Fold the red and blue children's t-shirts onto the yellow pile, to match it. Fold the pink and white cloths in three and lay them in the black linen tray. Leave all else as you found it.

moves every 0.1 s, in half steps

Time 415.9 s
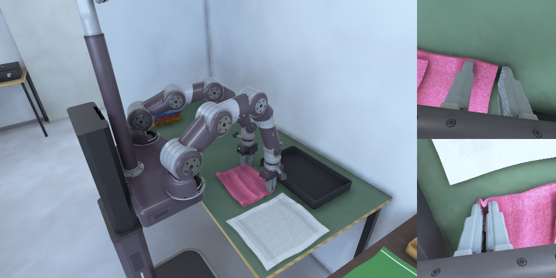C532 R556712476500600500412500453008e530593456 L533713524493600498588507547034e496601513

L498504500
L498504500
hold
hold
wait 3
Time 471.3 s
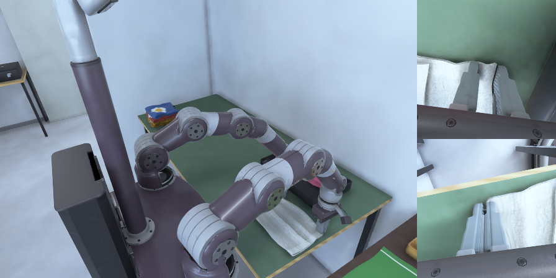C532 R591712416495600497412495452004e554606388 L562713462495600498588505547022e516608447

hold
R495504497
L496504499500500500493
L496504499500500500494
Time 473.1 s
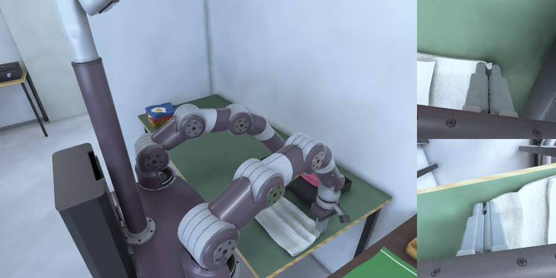C532 R590708416499600499412499453004e552600387 L562710461499600500588501548006e515603446

R490468494504500493500 L493474496504500491500
R491470496504500493500 L491476496504500491500
R490474494506500492500 L488476495502500493500
R487474491506498492500 L488476493502500493500
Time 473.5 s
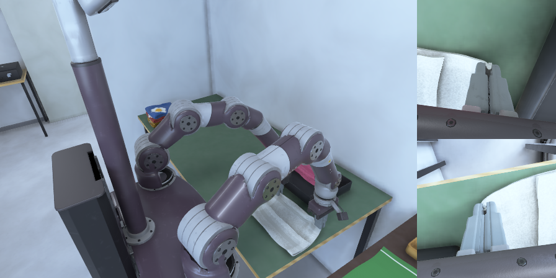C532 R588702415505600503412506453004e550591386 L560705460505600502588494548006e512595445

R483474490504498493500 L485476491502500491500
R481474490504500493500 L483478490502500491500
R481478488505500495500 L483480490502500491500
R479480489505500495500 L483482490502500491500
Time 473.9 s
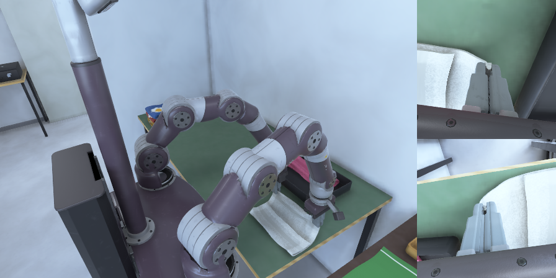C532 R585697413510599507413512453004e547583384 L557700458512599504587488548006e508588443

R478482487504500493500 L481484490502500493500
R478484487504500493500 L481484488502500493500
R476484487506500492500 L480486486502500491500
R476486485506500492500 L478488487502500491500
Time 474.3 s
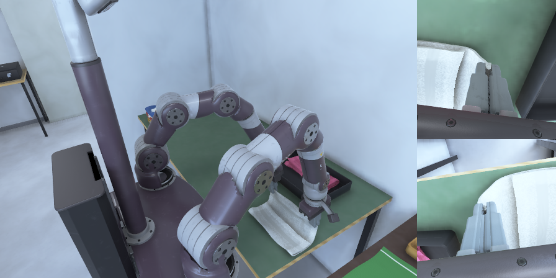C532 R580694410516598511414519453004e543577382 L553697456518598506586482548006e504583442

R474488486504500493500 L479490489502500491500
R474492486505500495500 L478492487502500491500
R476496485507500494500 L478496487502500491500
R476498485506500492500 L478498487502500491500
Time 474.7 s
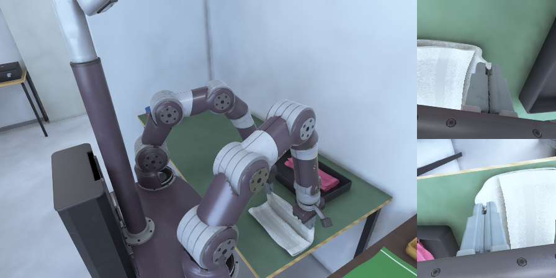C532 R575692407520597515415525454003e540573380 L548696453525597507584475547006e501579440

R474500486506500492500e494496493 L478500487502500491500e477498491
R474502486506500490500 L476500487502500491500e473502490
R474504486504500491500 L478500487501500489500e483498492
R476504485504500493500 L478500487502500491500e495494495
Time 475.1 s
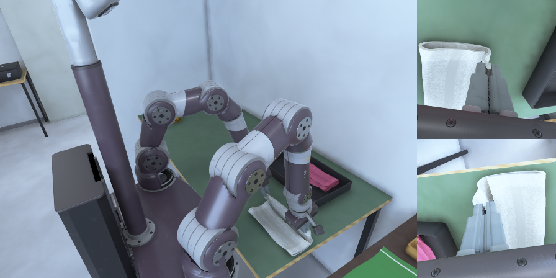C532 R569693404526594520417532455003e538572379 L544696451532594508582468547006e496579438

R478508485506500492500 L480504486502500491500
R478512485506500492500 L483508488502500491500
R481510488507500494500 L483508490502500491500
R482510494505500497500 L486508493502500493500
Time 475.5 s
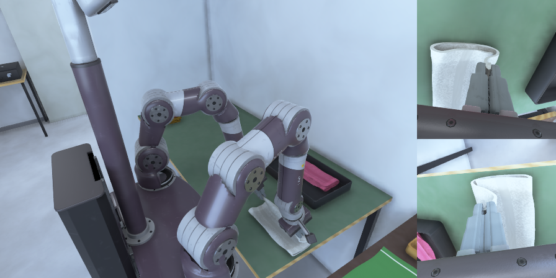C532 R565695401531592524418539457003e538574380 L540697449538592510580462546006e495579437

R485510498505500497500 L488508495500500494500
R490512494505500495500 L490508494500500494500
R489516490504500493500 L490512492502500491500
R487520489506500490500 L490516492501500489500
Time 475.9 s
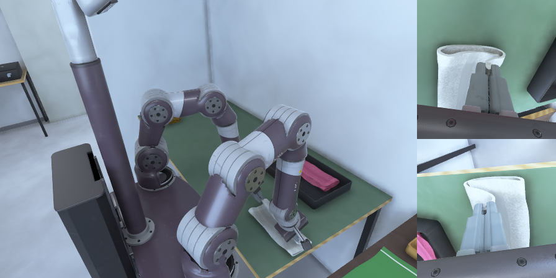C532 R563698400534590527420543458003e539577381 L538700447542590511578458546006e495581437

R487522491508500490500 L490516494501500489500
R490522494508500490500 L491516496503500489500
R493522496506500492500 L491516496502500491500
R495518497505500495500 L495514497502500493500
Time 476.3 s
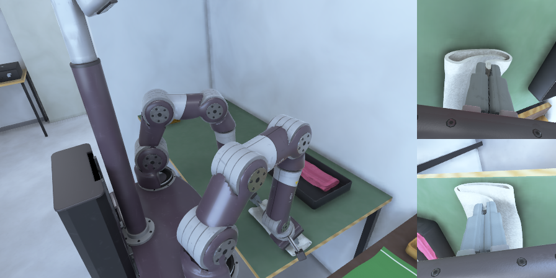C532 R561704398540586531423550461003e541585383 L536704446549586512575451545006e496586436

R496512499 L498510499500500494500
R498506499501500498500
hold
L498500499
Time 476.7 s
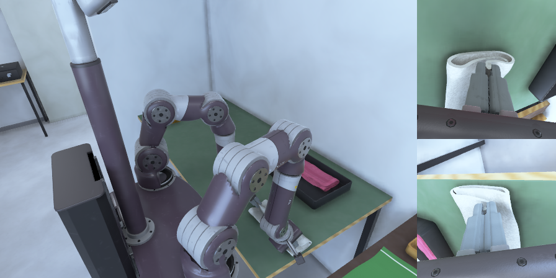C532 R560706398541585533424552461003e542588383 L536705446551585512573449545006e496587437

L498500499502500500500
hold
hold
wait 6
R498496499498500500526 L498496499499500502524
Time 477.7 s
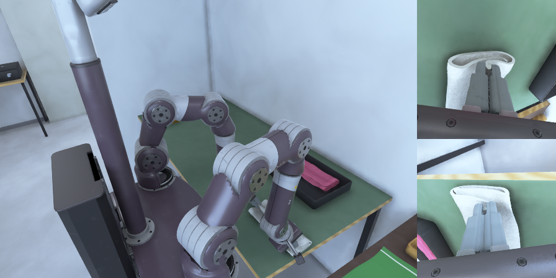C532 R560706398541585533424552461003e541588383 L536706446551585513573449545006e496588436

R495494497497500503500 L495496497497500505500
R491494496496500507500 L491494496498502509500
R486494495493500512500 L486492493497502513500
R484492494489500515500 L481492490494500518500
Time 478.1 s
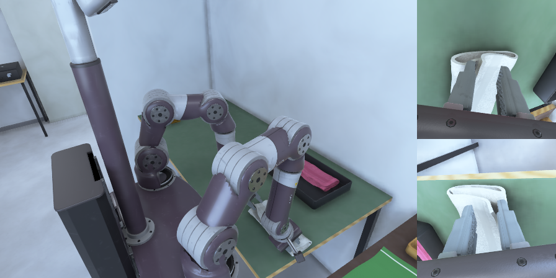C532 R559705397537588529421546459029e541585383 L534705445546588511577455545030e496585436

R479492491487500516500 L479492491495500520500
R476494487487500516500 L476494487495502520500
R471496485488500517500 L476496485495502520500
R471498485488500517500 L476496487495500522500
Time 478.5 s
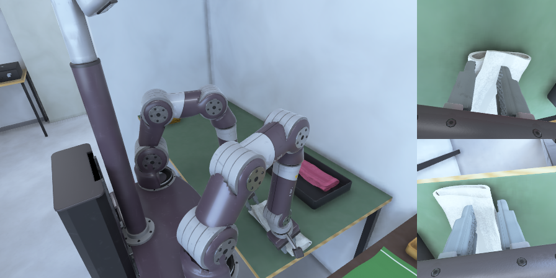C532 R554704395525595521416532456029e539580383 L529703443532595507583469546030e495581436

R473498484487500516500 L476496487495500522500
R481492488487500516500 L482492492495500520500
R490486494487500516500 L489488497497500519500e500492500
R495480497489500513500 L493482498496500517500e496490499
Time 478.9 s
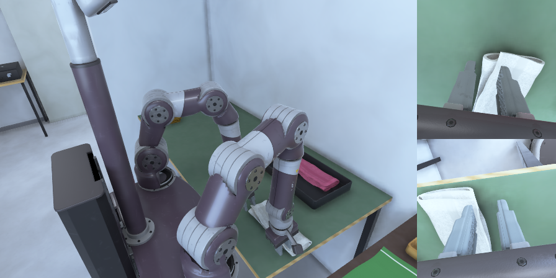C532 R550702393514598511413517453029e538576382 L526702441517599503587484547030e496578435

R497476497490500511500e497486497 L493478498495500514500e500484500
R498478499494500508500 L496480499498500509500
R498486499495500505500 L496488499500500506500
hold
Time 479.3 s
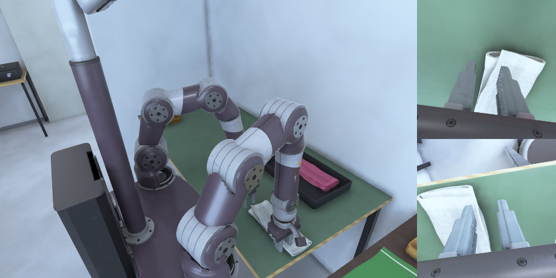C532 R549698392507600506412509453029e537572381 L525698441509600502588491547030e496575435

hold
hold
hold
R502496501499500502515 L502496501500500502515
R508494506 L505494503
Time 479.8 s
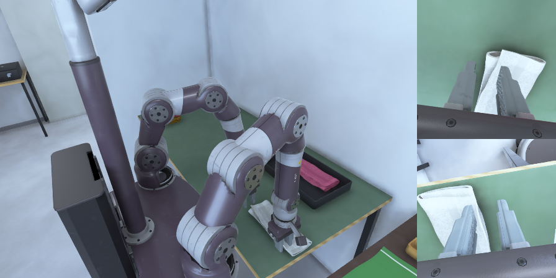C532 R550698392506600505412508452037e537572381 L525698441508600502588492547037e496575435

R517490510495500505500 L510490506499500504500
R526488512492500510500 L515488509498500507500
R528486514490500511500 L517488510498498509500
R526488514490502511500 L517488508499498511500
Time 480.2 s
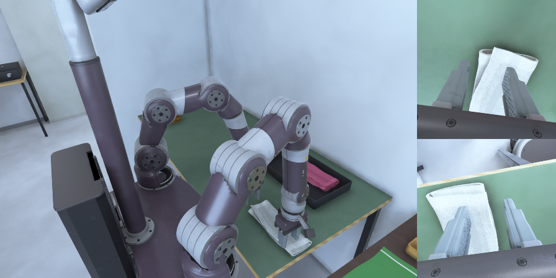C532 R555696395500600500412500452044e538572381 L528696443503600500588497548045e497575436

R519492510494512510500 L512492507498488507500
R510498506498524507500 L507498504497476503500
R505500505499532504500 L507498502496468501500
R505500503500534502500 L504500501496466501500
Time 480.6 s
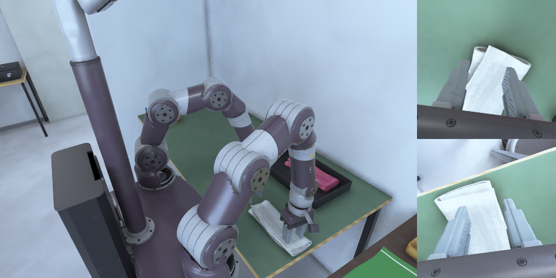C532 R558695397494600498406493467044e541574381 L531695444500600498579502561045e499576437

R505502503502534501500 L502502501496466501500
R504502501502534501500 L503502503496466501500
R502502501500534502500 L503502503496466501500
R502502501500534502500 L502504501496466501500
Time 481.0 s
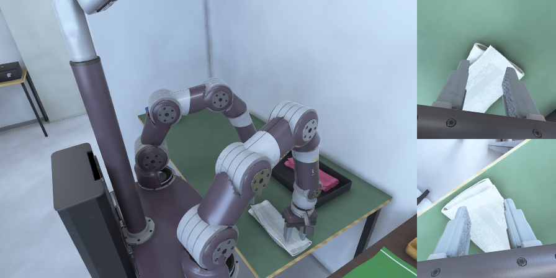C532 R559696398492600501401492492044e542575380 L532696445499600495561504579045e500577439

R502504501501536504500 L502504500496466501500
R502504501501536504500 L502502500496464501500
R504502501500534502500 L502502501496466499500
R504502501502534501500 L502502501496466499500
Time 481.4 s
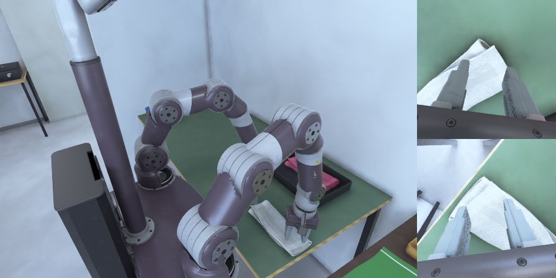C532 R560697398490599504402489519044e544576380 L533697445501600492538507592045e500578440

R505502503502534501500 L504502501494466501500
R504502501500534502500 L505502503494466501500
R504502501500534502500 L505502503496466501500
R505502503500534502500 L505502503496466501500
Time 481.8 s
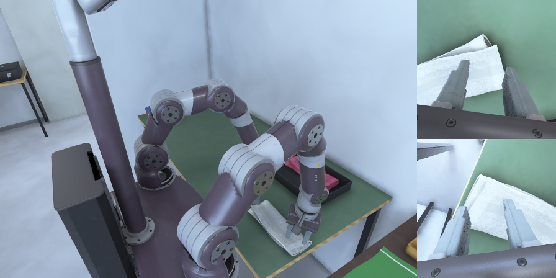C532 R562698399490599507411488544044e545577378 L534698446502599489512511599045e501579442

R503502503501534504500 L504502501496466501500
R505502503503534503500 L502502501496466501500
R505502503502534501500 L502502501496466501500
R504502501500534502500 L505502503496466499500
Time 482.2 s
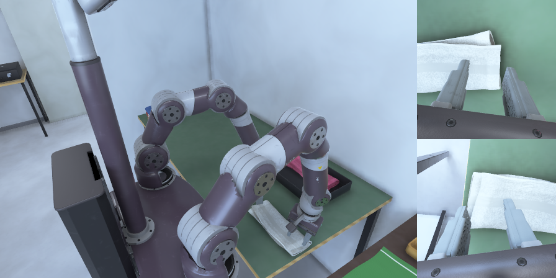C532 R563698399490599511426485565044e546578378 L535699446504599487486514598045e502580443

R504502501500534502500 L505502503496466499500
R507500502500532502500 L505502503496466501500
R505500503500530502500 L505500503496470501500
R504502501500526502500 L502500501496476501500
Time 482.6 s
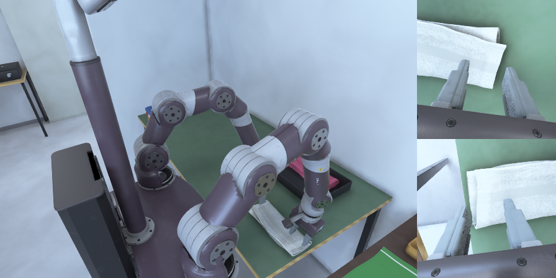C532 R565699400491599514445484582044e547578377 L537699447507599485462516591045e502581445

R502500501500518502500 L502500500498482500500
R500498502502512500500 L500500500500488500500
hold
hold
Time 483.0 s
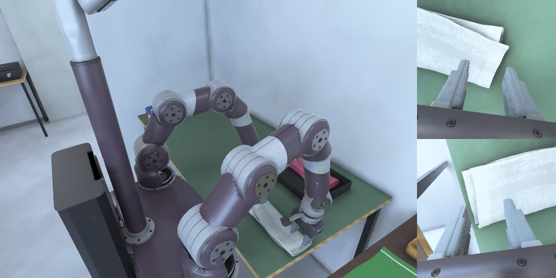C532 R565699400492598516453483587044e547578377 L537700447508599485453517586045e502581445

hold
R498502499 L500500500
R498506499 L500504498
R500510498 L498510499
